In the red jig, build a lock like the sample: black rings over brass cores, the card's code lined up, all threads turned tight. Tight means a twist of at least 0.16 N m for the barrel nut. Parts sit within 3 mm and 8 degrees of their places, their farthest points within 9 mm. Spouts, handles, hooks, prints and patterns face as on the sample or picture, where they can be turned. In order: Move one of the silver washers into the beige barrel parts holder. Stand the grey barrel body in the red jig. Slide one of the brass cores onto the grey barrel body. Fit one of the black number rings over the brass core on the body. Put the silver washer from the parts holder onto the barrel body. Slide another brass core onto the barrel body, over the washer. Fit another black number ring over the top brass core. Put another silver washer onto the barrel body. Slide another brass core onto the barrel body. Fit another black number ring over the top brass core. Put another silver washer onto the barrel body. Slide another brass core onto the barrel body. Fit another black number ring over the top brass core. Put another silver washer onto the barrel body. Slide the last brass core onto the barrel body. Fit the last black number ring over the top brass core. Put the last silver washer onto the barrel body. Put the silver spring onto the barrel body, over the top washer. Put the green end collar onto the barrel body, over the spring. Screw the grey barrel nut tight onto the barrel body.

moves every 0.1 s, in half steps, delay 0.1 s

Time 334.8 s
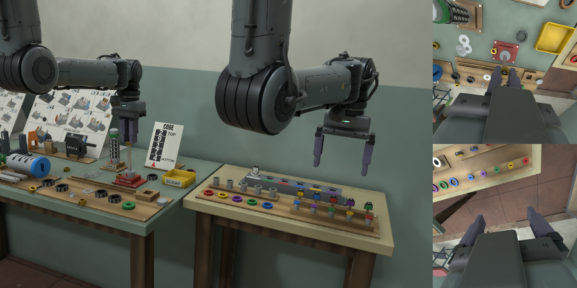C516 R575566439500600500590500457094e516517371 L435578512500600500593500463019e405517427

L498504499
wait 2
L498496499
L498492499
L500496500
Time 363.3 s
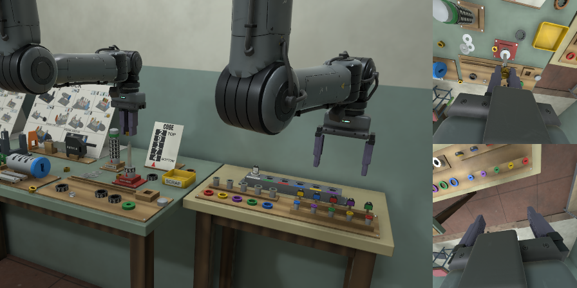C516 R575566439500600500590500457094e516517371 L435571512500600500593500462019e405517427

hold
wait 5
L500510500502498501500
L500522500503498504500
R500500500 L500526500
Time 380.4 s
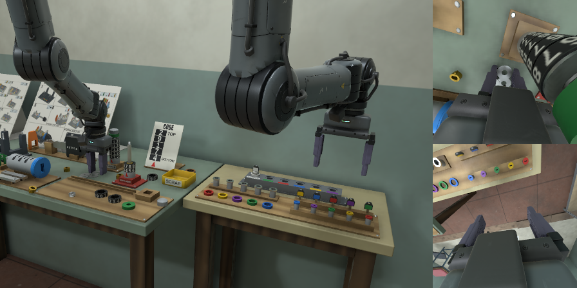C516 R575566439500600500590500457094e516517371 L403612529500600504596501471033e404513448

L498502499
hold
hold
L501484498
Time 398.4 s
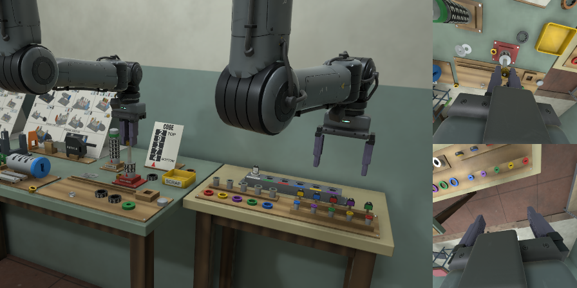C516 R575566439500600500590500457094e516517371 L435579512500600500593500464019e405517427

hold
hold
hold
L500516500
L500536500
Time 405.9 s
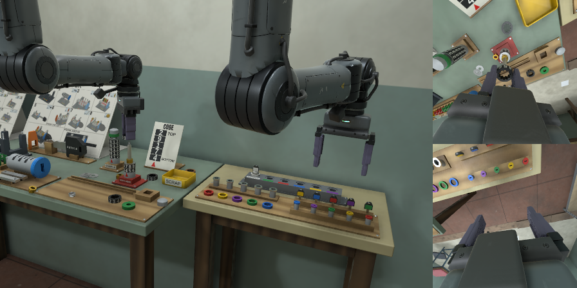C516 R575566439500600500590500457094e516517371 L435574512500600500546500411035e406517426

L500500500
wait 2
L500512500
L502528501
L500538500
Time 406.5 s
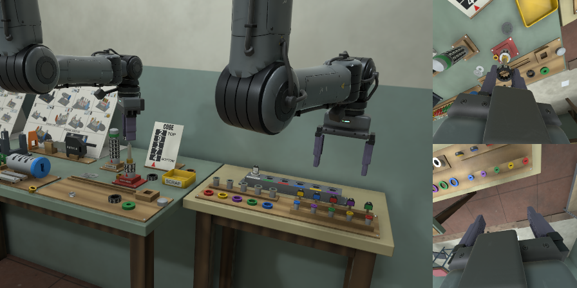C516 R575566439500600500590500457094e516517371 L435575512500600500546500411035e406517426

L500540500
L500534500
L500522500
L500510500
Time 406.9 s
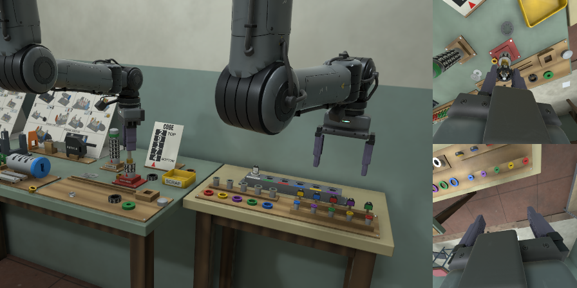C516 R575566439500600500590500457094e516517371 L435583512500600500546500411035e405517428

hold
hold
L500500500
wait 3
L500512500
L500522500500498500500
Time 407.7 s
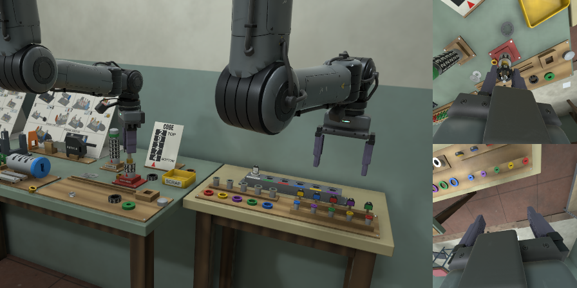C516 R575566439500600500590500457094e516517371 L435585512500600500546500411035e404517428

L500524500
L500524500
L500518500
L500510500
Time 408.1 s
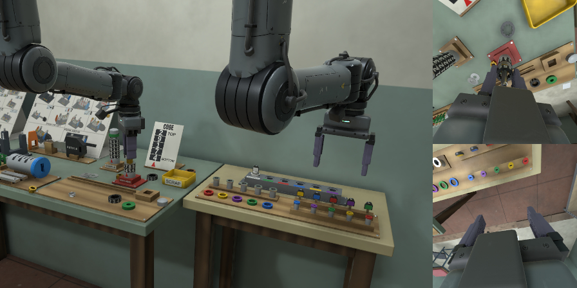C516 R575566439500600500590500457094e516517371 L435590512500600500547500412035e404517429

L502504501
L500506500
hold
hold
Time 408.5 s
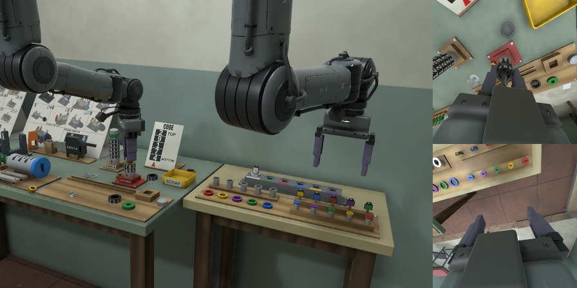C516 R575566439500600500590500457094e516517371 L436591512500600500547500412035e404517430

L501498498
L501494498
L500498500
L499506502
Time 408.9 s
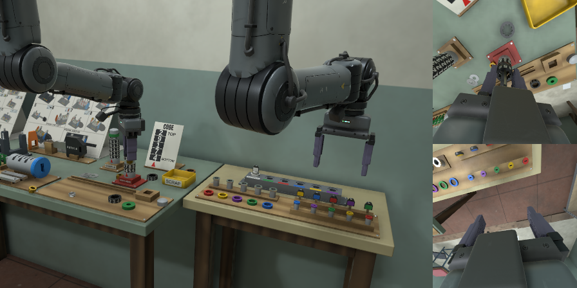C516 R575566439500600500590500457094e516517371 L436590512500600500547500412035e404517429

L500508500
L500504500
L500502500
hold
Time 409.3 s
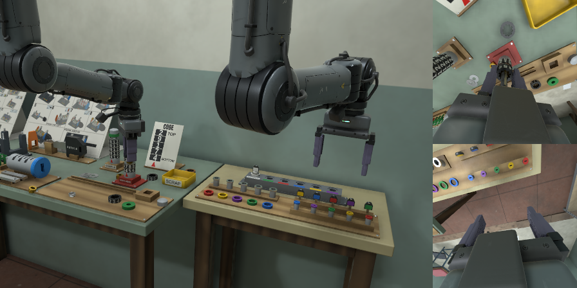C516 R575566439500600500590500457094e516517371 L436592512500600500547500412035e404517430

hold
L500508500
L500516500500500500510
hold
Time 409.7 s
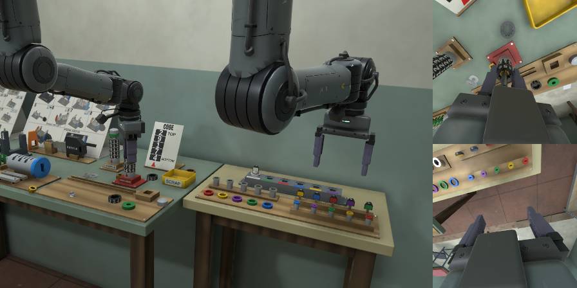C516 R575566439500600500590500457094e516517371 L436593512500600500547500412035e404517430

L500502500
hold
hold
hold
L500484500
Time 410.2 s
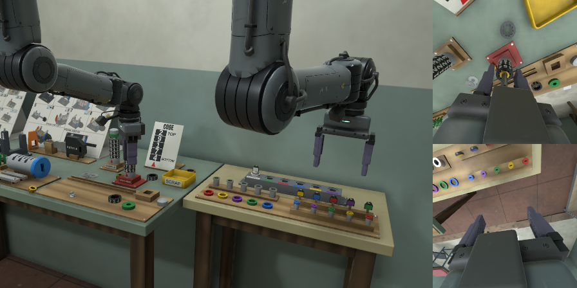C516 R575566439500600500590500457094e516517371 L436594512500600500547500412045e403517430

L498468499
L490462497500502500500
L475462492497506501500
L449462494497516501500
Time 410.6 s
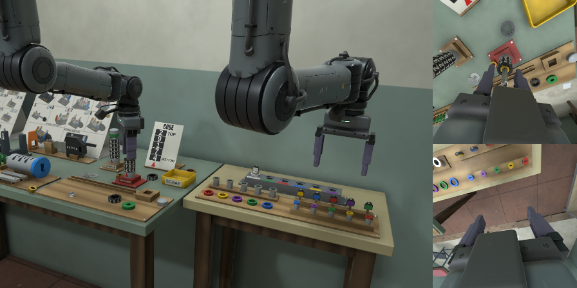C516 R575566439500600500590500457094e516517371 L435588512500600501546500411045e404517428

L425464502497522501496
L411478515495528502500
L409494528494530504500
L411510538495530502500
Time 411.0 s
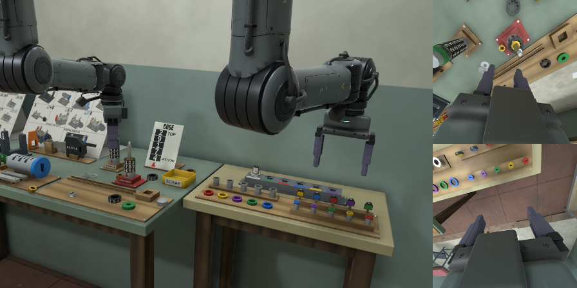C516 R575566439500600500590500457094e516517371 L420581512499600498531498405045e404517426

L416528540495530502500
L429548538495530502500
L441564533496528500500
L459568519496520500500
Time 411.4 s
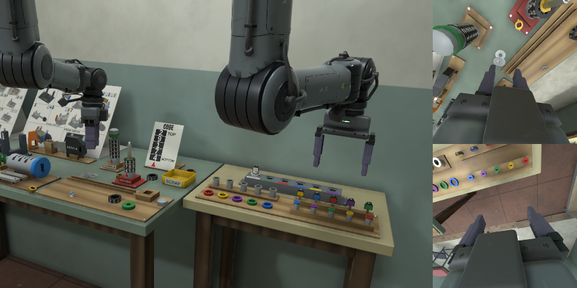C516 R575566439500600500590500457094e516517371 L402587521497600494508494401041e399515437

L478562509497512501500
L493548501500506500500
L496530498
L498514499
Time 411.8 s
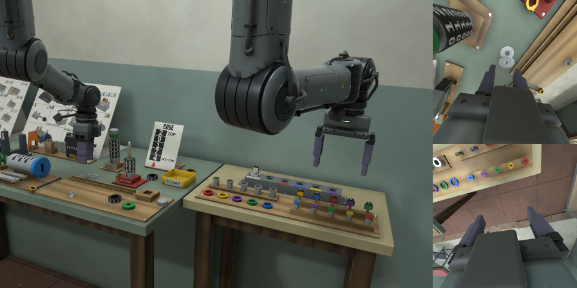C516 R575566439500600500590500457094e516517371 L395601523497600491497491400041e392513446

L502504501
hold
hold
hold
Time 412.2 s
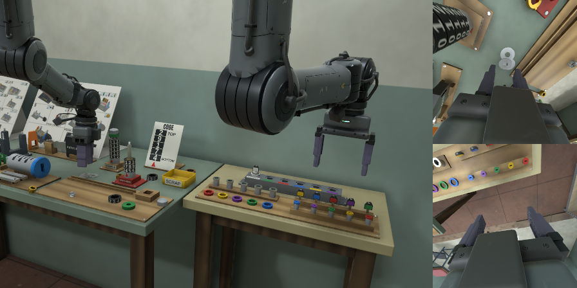C516 R575566439500600500590500457094e516517371 L395603523497600492497492400041e391512447

L501512498
L501522498500502500500
L499528497
L497532496
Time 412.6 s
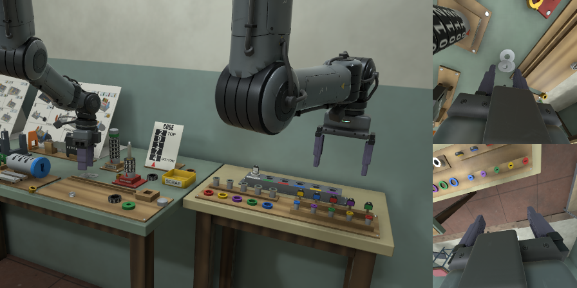C516 R575566439500600500590500457094e516517371 L396606523497600492496492400041e391512448

L497528496
L500518500
L502508501
L500504500
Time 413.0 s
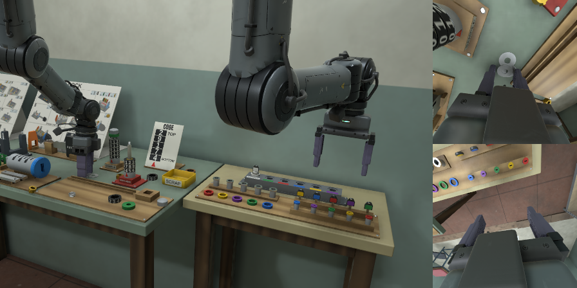C516 R575566439500600500590500457094e516517371 L395611522496600491496491400041e391511451

L500504500500500500460
hold
hold
hold
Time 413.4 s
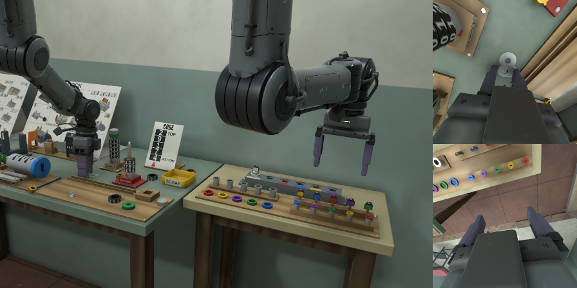C516 R575566439500600500590500457094e516517371 L395611522496600491497491400030e391511451

hold
hold
L501502498500500500506
hold
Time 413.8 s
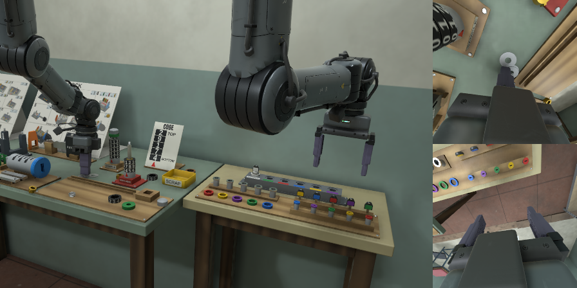C516 R575566439500600500590500457094e516517371 L395611523497600491497491400000e391511451

hold
hold
hold
L500490500500500500495
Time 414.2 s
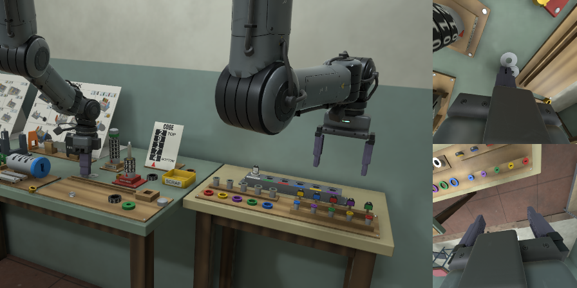C516 R575566439500600500590500457094e516517371 L395611523497600491497491400002e391511451

L500480500500496500540
L500474500504476500500
L501474498509458500500
L501478489512452499500
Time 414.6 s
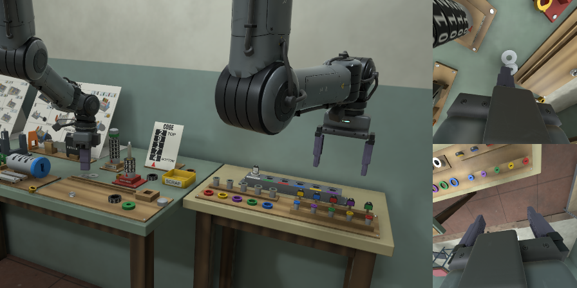C516 R575566439500600500590500457094e516517371 L395606523498600493509493401000e391512448

L500482487512452499500
L497488485507466499500
L498494486503484499500
L499496493501494498500
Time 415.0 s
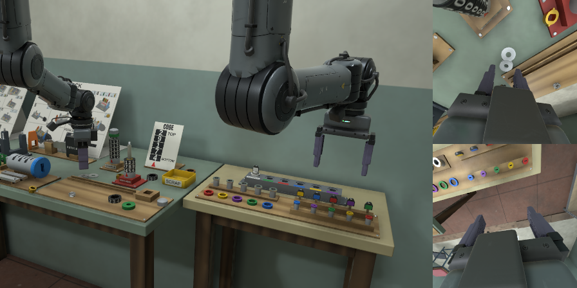C516 R575566439500600500590500457094e516517371 L395603520500600500538500407042e394515437

hold
L500500500
hold
hold
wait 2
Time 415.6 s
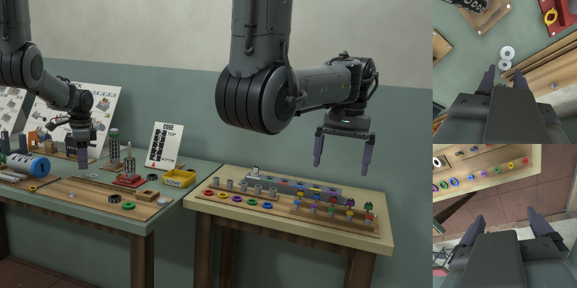C516 R575566439500600500590500457094e516517371 L395602519500600500539500408042e395515435

L502506501503486499497
L502512501504472497497
L500514500503460495500
L500512504505450491500
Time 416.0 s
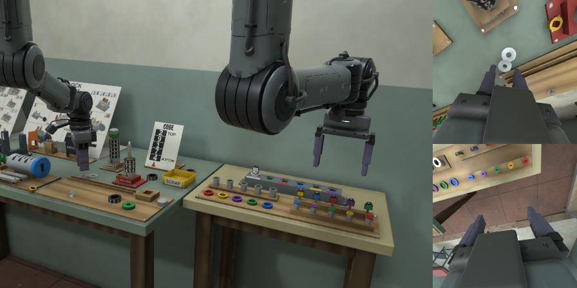C516 R575566439500600500590500457094e516517371 L395604519502600502552500415039e396516435

L501510503505446491500
L502510501505450491500
L501514503504462493500
L501520503500476496500
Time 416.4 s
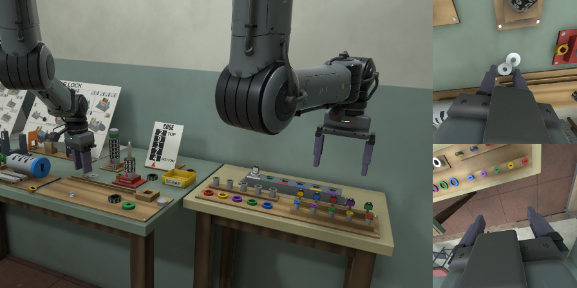C516 R575566439500600500590500457094e516517371 L395607520507600507580498441039e402516434

L501522503501488498500
L501520503500496500495
L501514498
hold
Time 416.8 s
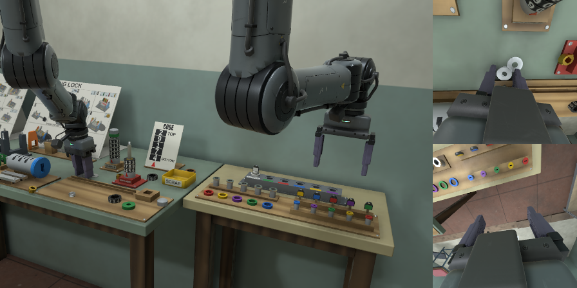C516 R575566439500600500590500457094e516517371 L396611520508599507585497448039e403516436

hold
L500500500500502500495
hold
L500502500500500500495
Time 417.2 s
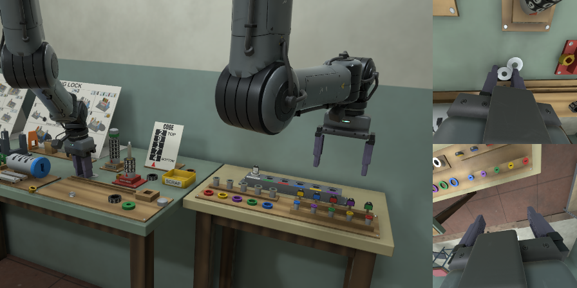C516 R575566439500600500590500457094e516517371 L396611520508599507585497447031e403516436

hold
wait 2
L499482497
L502460496
L512434495
